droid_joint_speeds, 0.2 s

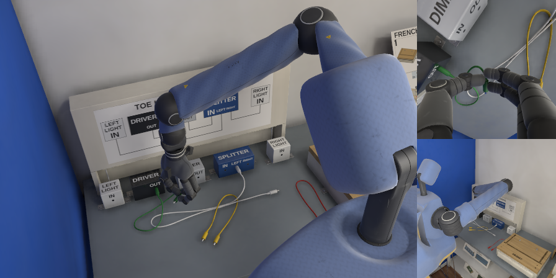R joints 106 11 -115 100 -65 11 -33, 718 77 66, 0 1 -100, -86 -52 0, 0, tips 0 -14 159, 15 3 160, -15 12 161. Torso joints 632. Base. Camera -168 310 1030, 73 -28 -63, -40 -91 -6

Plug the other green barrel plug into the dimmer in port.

[-0.11, 0.09, 0.17, 0.00, -0.19, -0.06, 1.24, 1.00, 0.000, 0.005, -0.005, 0.000, -0.006, -0.004, 0.000, -0.006, -0.005, 0.000, 0.000, 0.000, 0.00]
